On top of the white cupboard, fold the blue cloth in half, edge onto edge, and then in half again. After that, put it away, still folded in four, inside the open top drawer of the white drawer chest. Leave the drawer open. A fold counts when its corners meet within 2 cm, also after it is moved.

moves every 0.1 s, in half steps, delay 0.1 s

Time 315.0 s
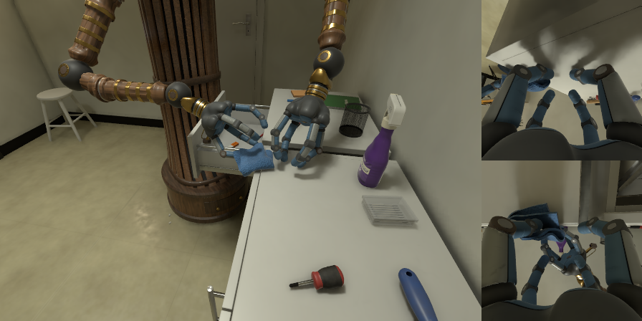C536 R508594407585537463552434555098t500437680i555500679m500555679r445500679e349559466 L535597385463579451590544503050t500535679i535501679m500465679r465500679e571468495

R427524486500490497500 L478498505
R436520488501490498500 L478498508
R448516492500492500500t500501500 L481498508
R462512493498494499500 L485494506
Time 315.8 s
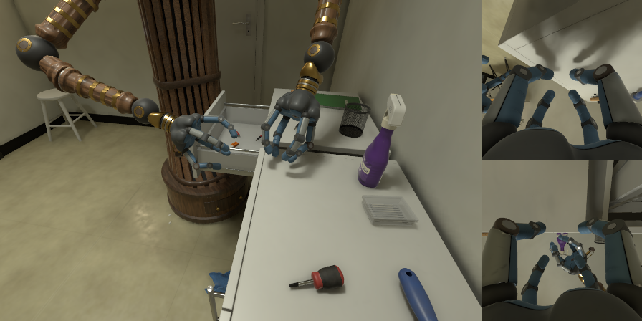C536 R488602403589534471545433559090t500445679i555500679m500555679r445500679e333541459 L529592387463579451590544503050t500535679i535500679m500465679r465500679e570462494

R514502501 L506436563497486500500
R513502500 L506452583496480502500
R513502500 L505460593498478503500
R512502501 L507462595498478503500
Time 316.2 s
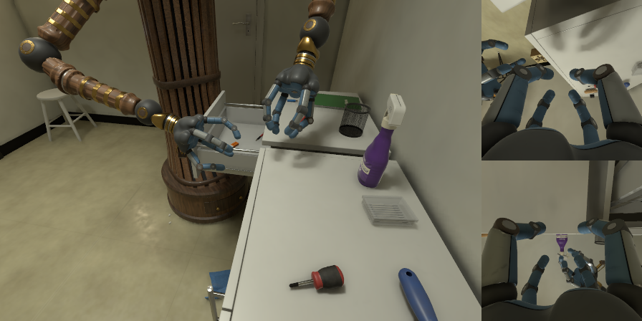C536 R490602403589534471545433560090t500445679i555500679m500555679r445500679e335542458 L530578400469578445589544512050t500535679i535500679m500465679r465500679e577446504

R510502500 L505462591496478502500
R508500499 L505464588496478502500e546482567
R508500499 L505468578498480503500e549500567
R507500501 L505474565498484503500e547512563
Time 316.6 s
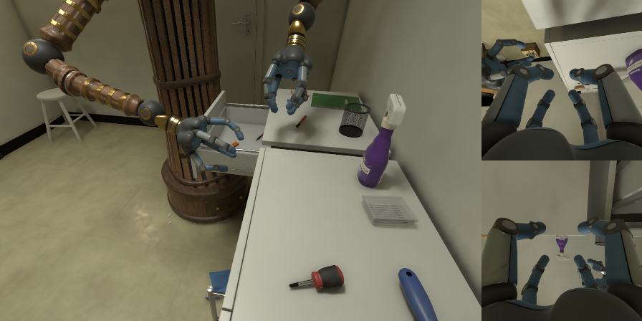C536 R493603402589535471545433560090t500445679i555500679m500555679r445500679e337543457 L532570419478576439585546526050t500535679i535500679m500465679r465500679e587437519

R507500501 L504480549499488502500e540520552
R506500502 L503486535499492502500e530522539
L501494518499496502500
L499498507
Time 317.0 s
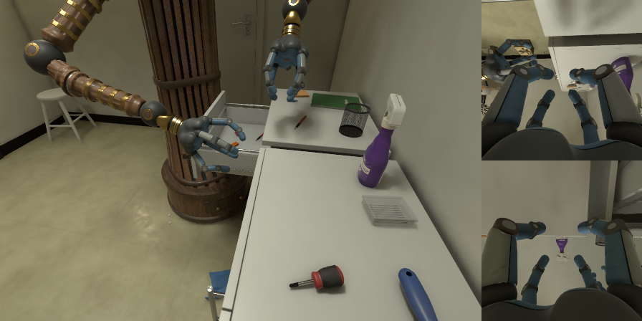C536 R494603402589535471545433560090t500445679i555500679m500555679r445500679e339544456 L533565431484575436581547534050t500535679i535500679m500465679r465500679e596440531

hold
hold
R486502499501504506500t500502500i498500500m500497500r503500500 L503482502497498500500e507504513
R467504494504510511500t500508500i492500500m500492500r508500500 L505464504496496499500e515504527
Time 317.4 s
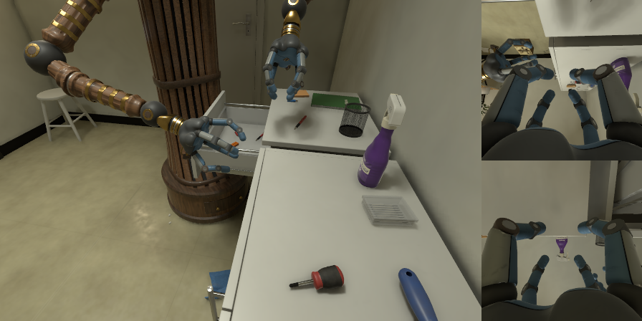C536 R494603402589535471545433559090t500445679i555500679m500555679r445500679e339544457 L533565431484575435581547535050t500535679i535500679m500465679r465500679e596440532

R448506492508516516500t500512500i489500500m500488500r512500500 L505446504494494501500e519502538
R436510490510520520500t500512500i489500500m500488500r512500500 L508432503492492501500e524502550
R432514490510522523500t500512500i488500500m500488500r512500500 L509422502492492501500e522494553
R431518487511524524500t500511500i488500500m500489500r512500500e484510536 L509416502492492501500
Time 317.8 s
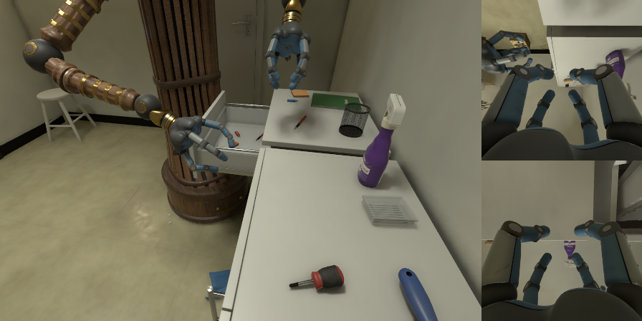C536 R483606400581546464559436550067t500457679i545500679m500544679r456500679e333544463 L535554431487572432579549537050t500535679i535500679m500465679r465500679e601440541

R437524486513524523500t500505500i494500500m500495500r505500500 L510414503489490501500e511490544
R444530487514524524500t500504500i495500500m500495500r505500500 L509414502489490501500e520510552
R450536489517522524500t500502499i497500498m500496498r504500498 L510416503489490501500e518514548
R457542489518520522500t500508497i489500496m500488495r512500495 L512416501489490501500e518516545
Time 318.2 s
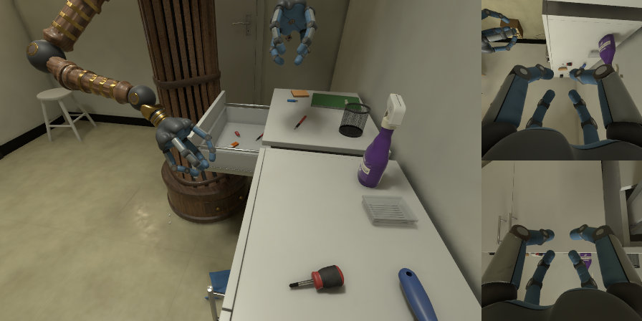C536 R468612396564563456577444532049t500466679i535500679m500534679r465500679e330546470 L537535431492567426576552539050t500535679i535500679m500465679r465500679e604437551

R460548489520520520500t500501499i498500499m500498499r502500499 L509416502490490500500e515510540
R465552490521522522500t500504499i494500498m500494498r506500498 L509416502490490500500e513514536
R467554490521522522500t500497502i504500503m500505503r495500503 L509414502489492501500e507502533
R469552491520522520500t500501500i499500500m500499500r501500500 L509416502490492503500e506502528
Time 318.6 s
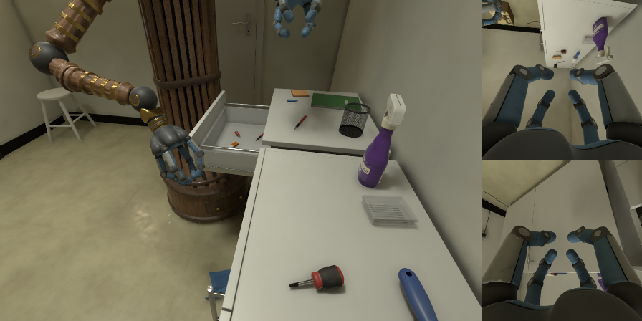C536 R458623394546578459588454511037t500471677i529500676m500527676r472500676e333548468 L539516431497562421573555541050t500535679i535500679m500465679r465500679e606438560

R469550491520520520500t500497501i504500502m500505502r495500502 L509424502492490501500e510514520
R472546491518518519500 L509434502492492501500
R476540491515516517500 L507444501492494501500
R479532494512514514500t500499501 L503452502493494499500e503506505
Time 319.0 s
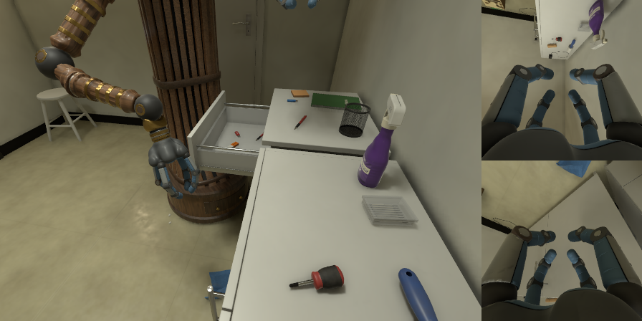C536 R451635392528590466594467491042t500469678i531500678m500530678r469500678e340550463 L542499431502557418570558542050t500535679i535500679m500465679r465500679e607438566

R484524498510510510500 L503462502e507520501
R488516499507506508500 L503472502497498500500e507522501
R494508501 L503486502497498500500
L500496503
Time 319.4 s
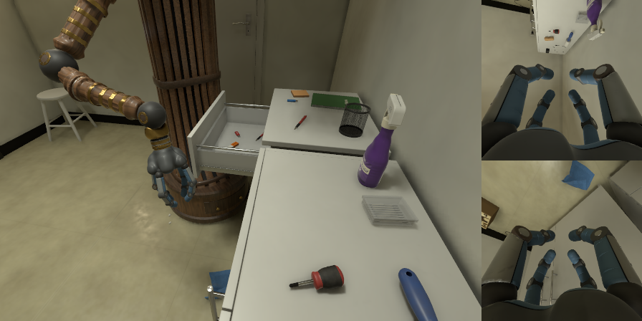C536 R447642391518594471595476481044t500468679i532500679m500532678r468500678e345551460 L543491431504554416568560542050t500535679i535500679m500465679r465500679e608439567

hold
hold
hold
R502504501e505508497 L500504503e501510498
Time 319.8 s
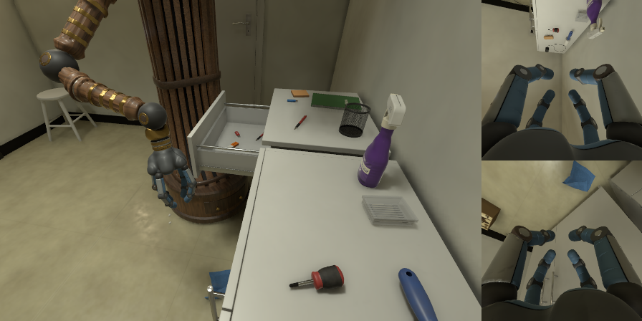C536 R447642391518594471595476481044t500468679i532500679m500532678r468500678e345551460 L543490431505554416568560542050t500535679i535500679m500465679r465500679e608440567

R500516500e505520497 L500516503e501520498
R499528502e504532498 L500528503e500532497
R500536503e504540498 L499538502e500542497
R500546503e507546498 L498546503e502550497
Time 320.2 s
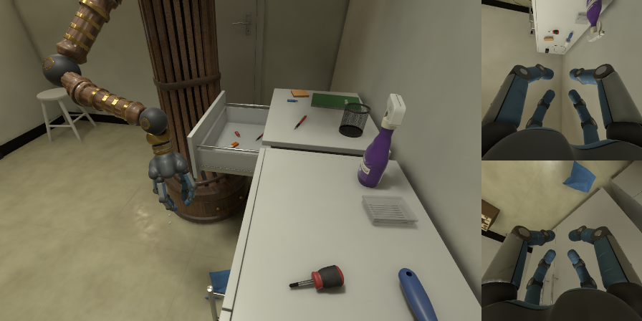C536 R447647391518594471595476481044t500468679i532500679m500532678r468500678e345555460 L543495431505554416568560542050t500535679i535500679m500465679r465500679e608444567

R500552500e508546499 L499550504e504554495
R499544502e507542498 L500546503e502548497
R499538502e504540498 L500540503e500542497
R499534502e502540497 L499534504e498538499
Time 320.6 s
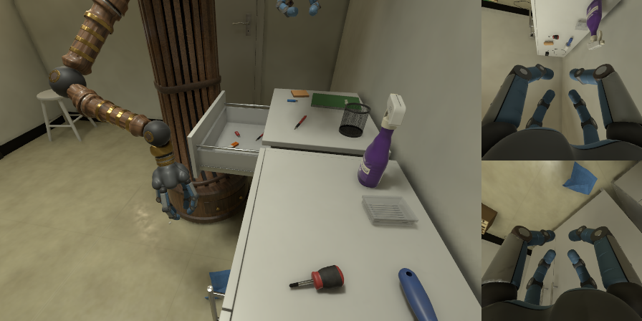C536 R447658391518594471595476481044t500468679i532500679m500532678r468500678e346565460 L543506431505554416568560542050t500535679i535500679m500465679r465500679e609455567

R499536502e504540495 L498534503e498540499
R499540502e505542497 L499540502e501544496
R502538501e505542497 L502540501e500542497
R502540501e505542497 L500540503e501544498
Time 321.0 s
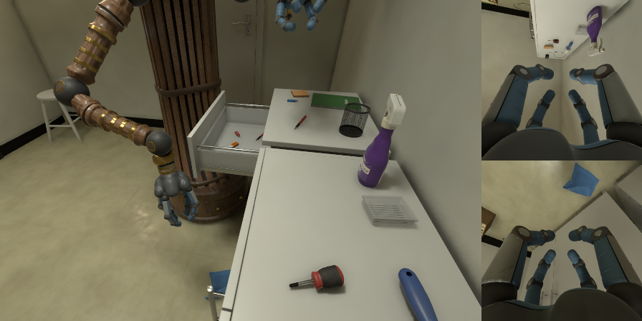C536 R447667391518594471595476481044t500468679i532500679m500532678r468500678e345574460 L543515431505554416568560542050t500535679i535500679m500465679r465500679e609464567

R499538502e504542498 L499538504e501542498
R499536502e502540497 L499536502e500540497
R499536502e502540497 L499538502e500540497
R499538502e504542498 L500538503e500542497
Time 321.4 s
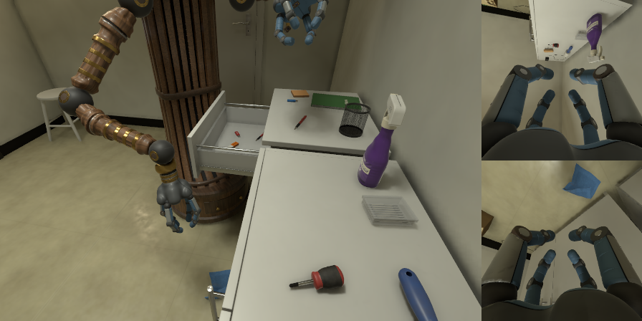C536 R447676391518594471595476481044t500468679i532500679m500532678r468500678e345583460 L543524431505554416568560542050t500535679i535500679m500465679r465500679e609473567

R499538502e504542498 L500538503e501542498
R502532501e504540495 L500532503e498536499
R502522501e502532494 L499522502e497526500
R499508502e501518496
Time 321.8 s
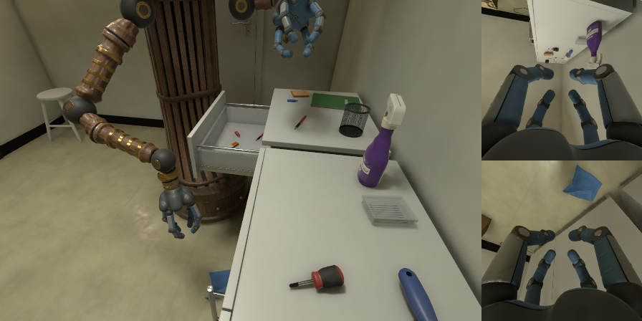C536 R447684391518594471595476481044t500468679i532500679m500532678r468500678e345592460 L543532431505554416568560542050t500535679i535500679m500465679r465500679e609481567

R499500502e502504497 L499502504
hold
L500500503
hold
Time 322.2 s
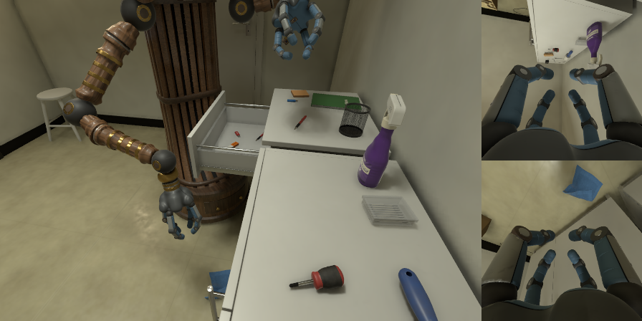C536 R447684391518594471595476481044t500468679i532500679m500532678r468500678e345594459 L543532431505554416568560542050t500535679i535500679m500465679r465500679e608482568

hold
R499504502 L500504503
R499512502e504516498 L500514503e501518498
R500524500e504530498 L500526503e500530497
R502536501e505538497 L499536502e500540497
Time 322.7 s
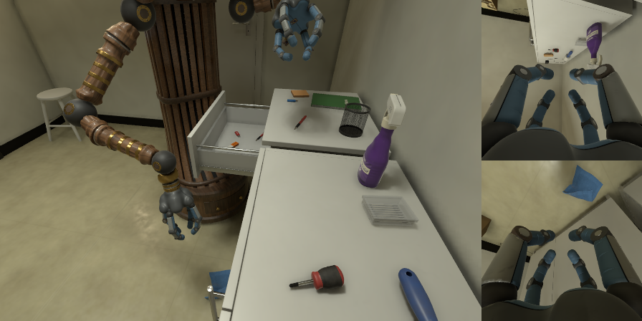C536 R447686391518594471595476481044t500468679i532500679m500532678r468500678e345595460 L543534431505554416568560542050t500535679i535500679m500465679r465500679e608484567

R502544501e507542498 L499544502e502548497
R499548502e506544499 L500548503e502552497
R499544502e506544499 L500544503e502548497
R499540502e504542498 L498540503e500544497
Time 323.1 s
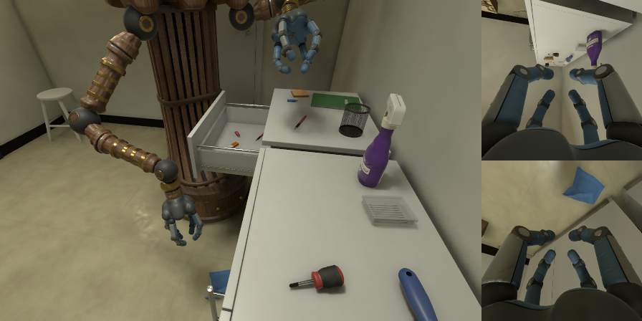C536 R447696391518594471595476481044t500468679i532500679m500532678r468500678e346604460 L543544431505554416568560542050t500535679i535500679m500465679r465500679e609494567

R499538502e502542497 L498538503e500542497
R499538502e502542497 L500538503e500542497
R500540500e504542498 L500540503e501542498
R500540500e505542497 L500540503e500542497
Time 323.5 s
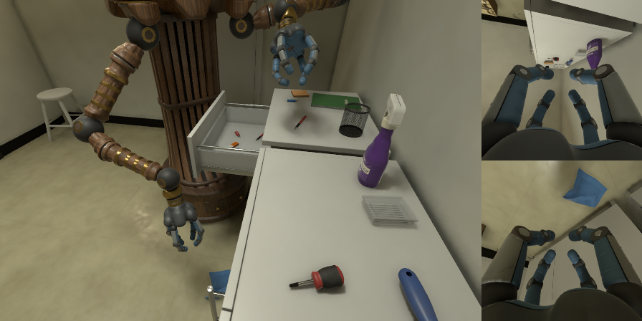C536 R447705391518594471595476481044t500468679i532500679m500532678r468500678e345614460 L543553431505554416568560542050t500535679i535500679m500465679r465500679e609503567

R500538500e504542498 L499538502e500542497
R499536502e502540497 L499536502e500542497
R500538503e502540497 L499538502e500542497
R499540502e504542498 L500540503e501544498
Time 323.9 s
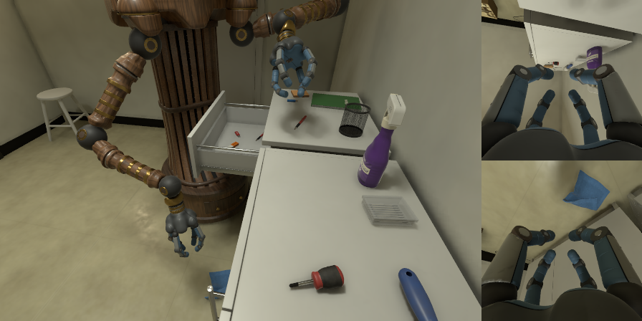C536 R447714391518594471595476481044t500468679i532500679m500532678r468500678e346623460 L543562431505554416568560542050t500535679i535500679m500465679r465500679e609512567

R500538500e504542498 L500540503e501542498
R500536500e504540498 L500538503e500540500
R500530503e502538497 L499530502e498534499
R499520502e501532496 L499520502e497524500
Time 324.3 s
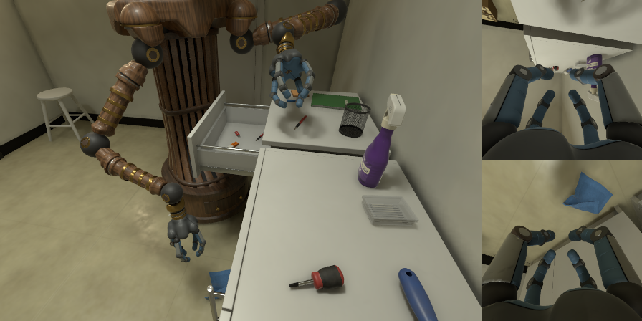C536 R447723391518594471595476481044t500468679i532500679m500532678r468500678e346632460 L543571431505554416568560542050t500535679i535500679m500465679r465500679e609521567

R500508500e501516496
hold
hold
hold
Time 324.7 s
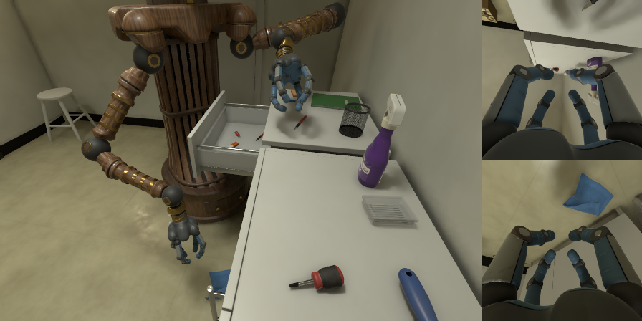C536 R447726391518594471595476481044t500468679i532500679m500532678r468500678e345635459 L543574431505554416568560542050t500535679i535500679m500465679r465500679e608524567

hold
Rt500497500i509500500m500503500r490500500
Ri510500500 L500500503
Ri511500501r489500501
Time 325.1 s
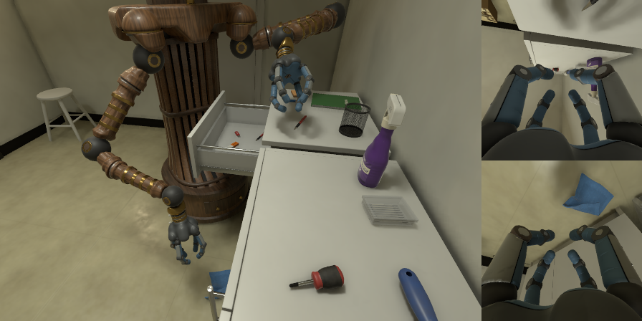C536 R447726391518594471595476481047t500466679i536500679m500533678r463500678e345635459 L543574431505554416568560542050t500535679i535500679m500465679r465500679e608524567

Ri512500501r488500501
Ri513500501r487500501
Ri513500501r487500501
Ri513500500r487500500
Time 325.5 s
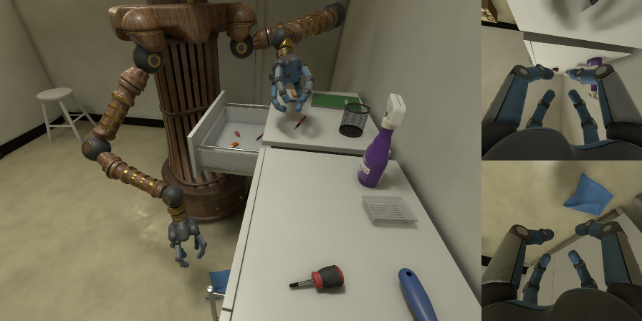C536 R447726391518594471595476481050t500465679i551500680m500535679r449500680e345635459 L543574431505554416568560542050t500535679i535500679m500465679r465500679e608524567

Ri513500500r487500500
Ri512500499r487500499
Ri511500499r489500499
hold
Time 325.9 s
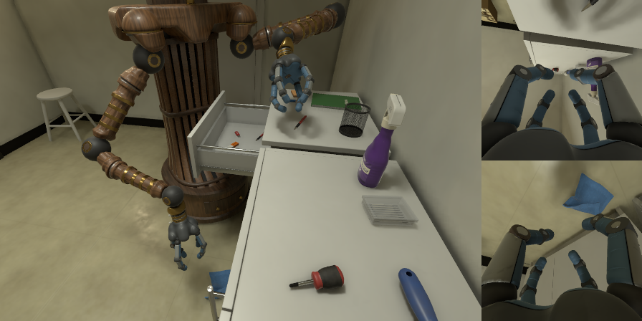C536 R447726391518594471595476481050t500465679i566500679m500535679r433500679e345636459 L543574431505554416568560542050t500535679i535500679m500465679r465500679e608524567

hold
hold
hold
R504518508503504500500
R509542517507508501500
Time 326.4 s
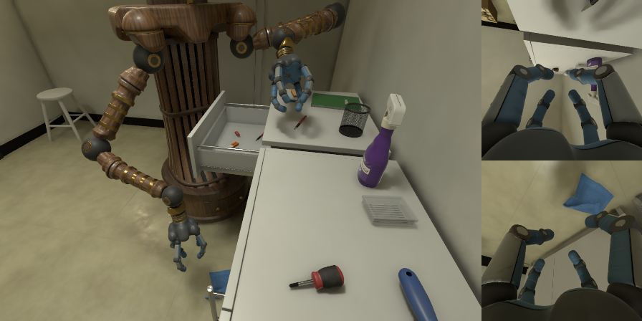C536 R447726391518594471595476481050t500465679i572500679m500535679r428500679e345636459 L543574431505554416568560542050t500535679i535500679m500465679r465500679e608524567

R516564525509510502500
R519576530509512502500
R521584535512514501500
R521584535512514501500
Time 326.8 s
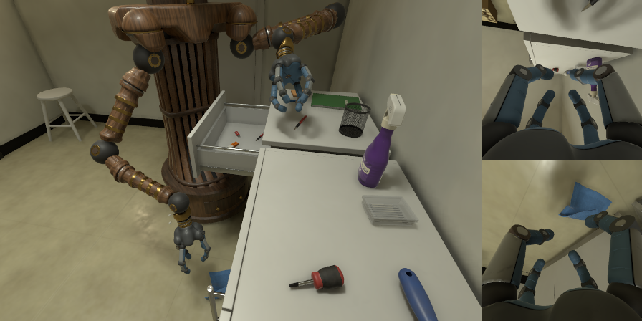C536 R450739396515596476594478472050t500465679i572500679m500535679r428500679e352642462 L543574431505554416568560542050t500535679i535500679m500465679r465500679e608524567

R520584533512514501500
R521586532512514501500
R521586529512514501500
R523586526512512501500
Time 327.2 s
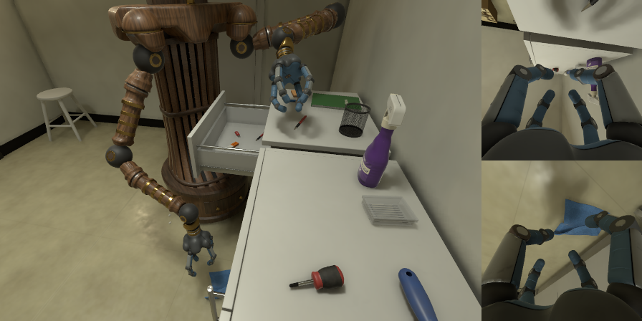C536 R455759403512598485590483460050t500465679i572500679m500535679r428500679e365650465 L543574431505554416568560542050t500535679i535500679m500465679r465500679e608524567

R524586519509510505500
R524584514508508506500
R521574512508508503500
R518560509506506502500
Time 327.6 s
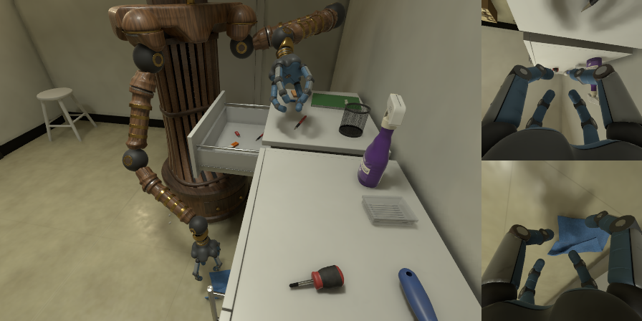C536 R460779408508599493587489452050t500465679i572500679m500535679r428500679e382655465 L543574431505554416568560542050t500535679i535500679m500465679r465500679e608524567

R515544504503504502500
R510530503502504501500
R506514502
R503502500500500500500
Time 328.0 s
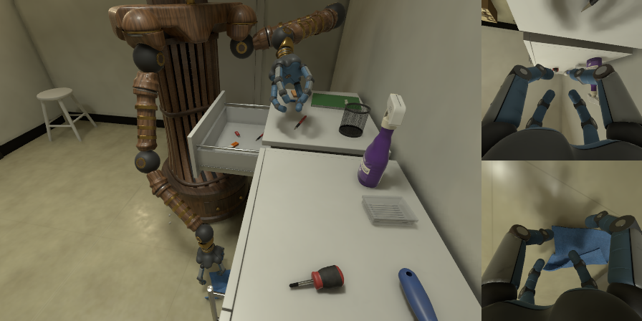C536 R463790410506600496585493448050t500465679i572500679m500535679r428500679e395655463 L543574431505554416568560542050t500535679i535500679m500465679r465500679e608524567

hold
hold
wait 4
R498498499
hold
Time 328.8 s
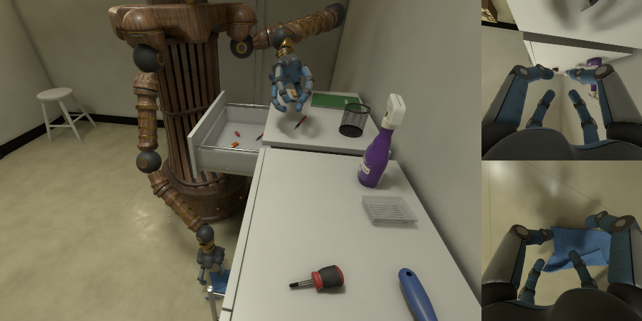C536 R463791409506600497585493448050t500465679i572500679m500535679r428500679e395655462 L543574431505554416568560542050t500535679i535500679m500465679r465500679e608524568

hold
hold
R500508500
R500528500
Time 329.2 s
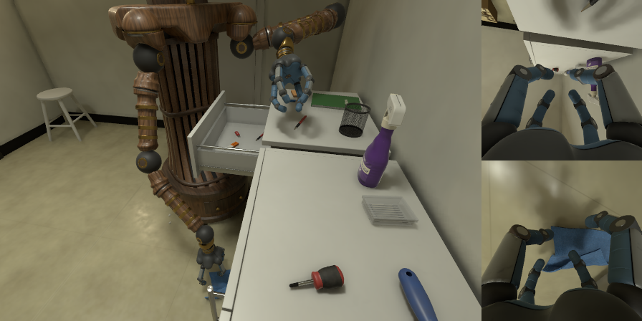C536 R463791409506600497585493448050t500465679i572500679m500535679r428500679e395655462 L543574431505554416568560542050t500535679i535500679m500465679r465500679e608524567

R500538503
R500532503
R499520502
R499510502
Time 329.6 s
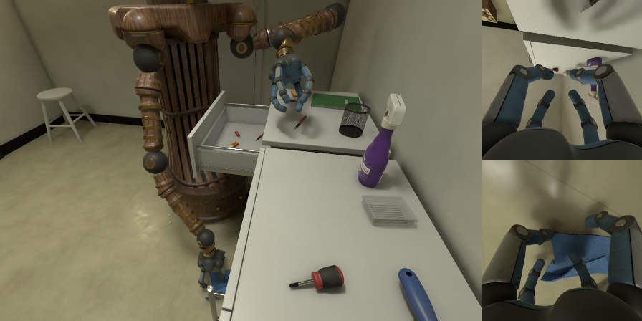C536 R464799409506600497585493448050t500465679i572500679m500535679r428500679e403655461 L543574431505554416568560542050t500535679i535500679m500465679r465500679e608524567

R500504500
hold
R500502500
hold
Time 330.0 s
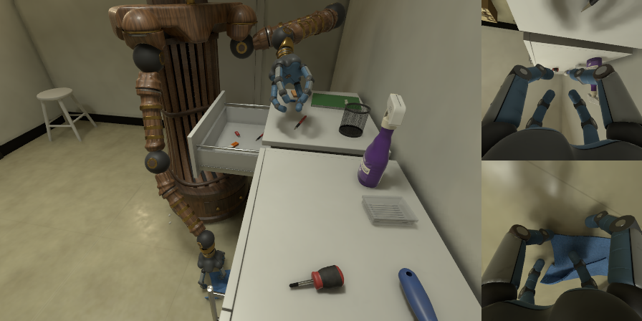C536 R463800409506600497585493448050t500465679i572500679m500535679r428500679e406655461 L543574431505554416568560542050t500535679i535500679m500465679r465500679e608524567

R499502502
R499504502
R499504502
hold
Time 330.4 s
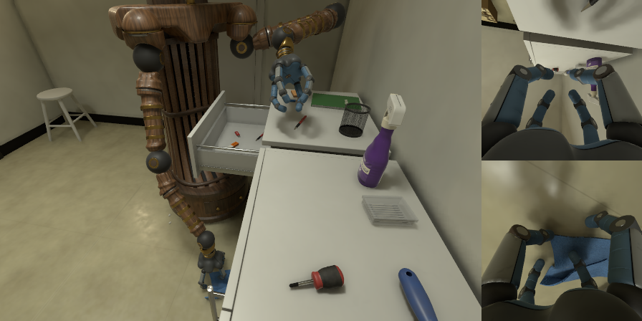C536 R463801410505600497585494448049t500466678i572500679m500535679r428500679e407655461 L543574431505554416568560542050t500535679i535500679m500465679r465500679e608524567

Rt500498501
Rt500497502
Rt500496502
Rt500495502
Rt500494502
Rt500494503
Rt500494503
Rt500509502m500492501
hold
